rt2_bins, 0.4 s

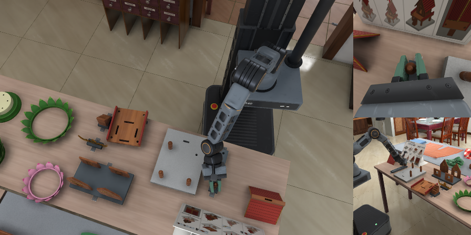R 598 -190 765, 75 17 -64, 21 -98 -1, 19. Base. Camera 920 -325 2065, -44 -4 -90, -9 100 0

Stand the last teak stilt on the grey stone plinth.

0 126 126 150 128 128 128 255 128 128 128
